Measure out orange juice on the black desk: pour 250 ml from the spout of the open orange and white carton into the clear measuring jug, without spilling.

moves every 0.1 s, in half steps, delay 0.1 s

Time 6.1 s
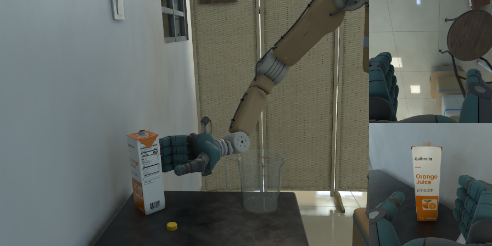C514 R478592491417500444444500583114t500428680i543568684m514568684r486568684l457568684e578536572 L721572355501600500402501519157t500597680i543407683m514407683r486407683l457407683e744524433

R451496466t500505500i500495500m500495500r500495500l500495500
R460494475t500505500i500495500m500495500r500495500l500495500
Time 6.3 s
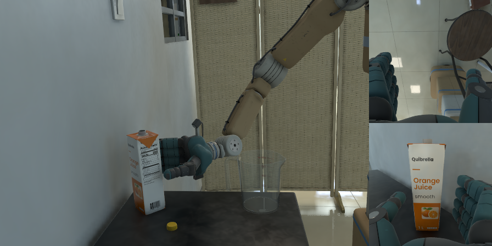C514 R472592486417500444444500583109t500431680i543566684m514566684r486566684l457566684e575537565 L721572355501600500402501519157t500597680i543407683m514407683r486407683l457407683e744524433

R473494484t500505500i500495500m500495500r500495500l500495500
R487496491t500505500i500495500m500495500r500495500l500495500
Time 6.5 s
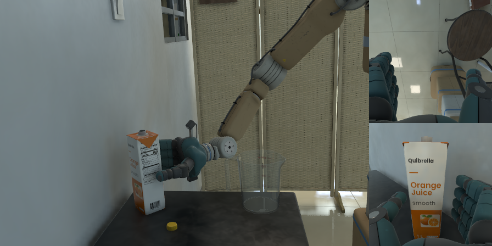C514 R468592484417500444444500583103t500434680i543562684m514562684r486562684l457562684e573538562 L721572355501600500402501518157t500597680i543407683m514407683r486407683l457407683e745524433

R496496498t500505500i500495500m500495500r500495500l500495500
Ri500499500m500499500r500499500l500499500
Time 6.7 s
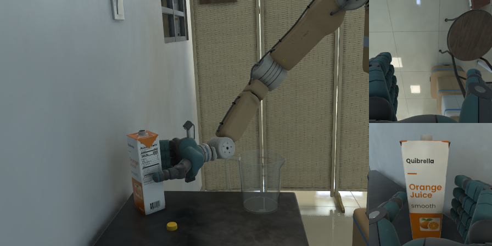C514 R468592484417500444444500583099t500435680i543560684m514560684r486560684l457560684e573538561 L721572355501600500402501518157t500597680i543407683m514407683r486407683l457407683e745524433

Rt500510500i500497500m500497500r500497500l500497500
Rt500502500i500499500m500499500r500499500l500499500
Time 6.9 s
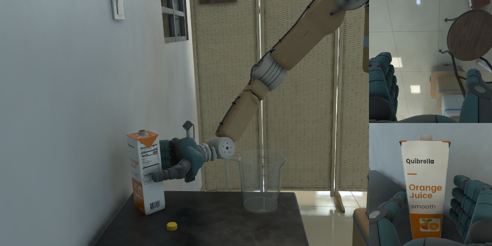C514 R468592484417500444444500583096t500438680i543560684m514560684r486560684l457560684e573538561 L721572355501600500402501518157t500597680i543407683m514407683r486407683l457407683e745524433

Rt500506500i500497500m500497500r500497500l500497500
Ri500496500m500496500r500496500l500496500
Rt500505500i500495500m500495500r500495500l500495500
Rt500505500i500495500m500495500r500495500l500495500
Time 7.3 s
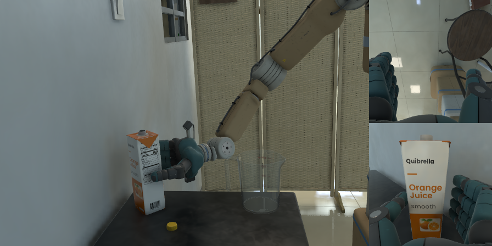C514 R468592484417500444444500583089t500442680i543557684m514557684r486557684l457557684e573538561 L721572355501600500402501518157t500597680i543407683m514407683r486407683l457407683e745524433

Rt500505500i500495500m500495500r500495500l500495500
Rt500505500i500495500m500495500r500495500l500495500
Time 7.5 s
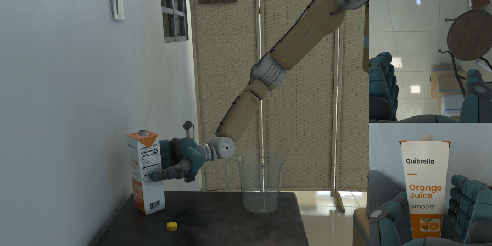C514 R468592484417500444444500583084t500444680i543554684m514554684r486554684l457554684e573538561 L721572355501600500402501518157t500597680i543407683m514407683r486407683l457407683e745524433

R502496502t500499500i500495500m500495500r500495500l500495500
Rt500499500i500495500m500495500r500495500l500495500
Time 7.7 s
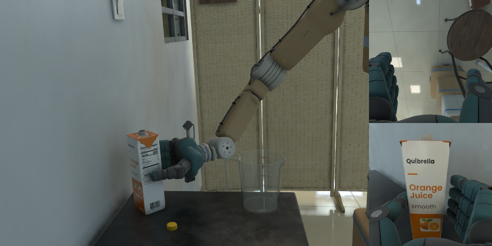C514 R468592483417500444444500583079t500445680i543550684m514550684r486550684l457550684e573538561 L721572355501600500402501518157t500597680i543407683m514407683r486407683l457407683e745524433

Ri500495500m500495500r500495500l500495500
Ri500495500m500495500r500495500l500495500
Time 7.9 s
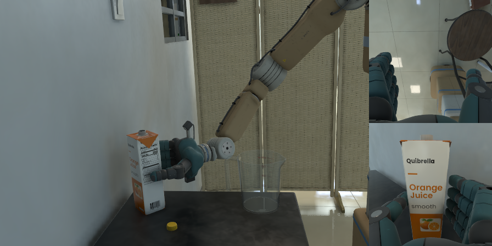C514 R468592484417500444444500583076t500444680i543546684m514546684r486546684l457546684e573538561 L721572355501600500402501519157t500597680i543407683m514407683r486407683l457407683e745524433

Ri500495500m500495500r500495500l500495500
Ri500495500m500495500r500495500l500495500
Ri500495500m500495500r500495500l500495500
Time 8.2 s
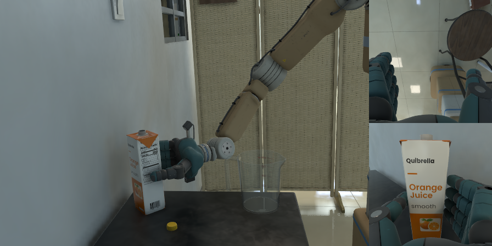C514 R468592484417500444444500583073t500444680i543543684m514543684r486543684l457543684e573538561 L721572355501600500402501519157t500597680i543407683m514407683r486407683l457407683e745524433

Ri500495500m500495500r500495500l500495500
Ri500495500m500495500r500495500l500495500
